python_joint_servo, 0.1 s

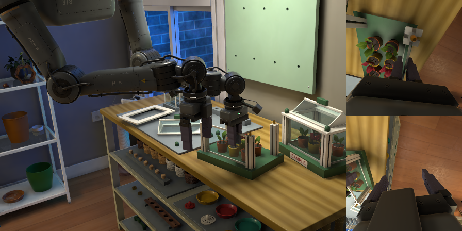R joints 16 -10 -30 79 -2 -98 34, 463 22 210, 0 0 -100, 0 -100 0, 94. L joints 8 -3 -1 78 40 -85 130, 456 263 112, 0 0 -100, -22 -98 0, 15. Torso joints 688. Base. Camera 1044 -840 643, -58 75 -32, 80 59 -7
right.servo_j([0.279, -0.176, -0.530, 1.382, -0.041, -1.710, 0.596])
right.gripper.move(0.094)
left.servo_j([0.132, -0.057, -0.022, 1.367, 0.693, -1.482, 2.262])
left.gripper.move(0.015)
torso.move(0.688)
base.move(0.000, 0.000, 0.000)

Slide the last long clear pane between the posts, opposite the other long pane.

left.servo_j([0.124, 0.020, -0.118, 1.482, 0.759, -1.616, 2.280])
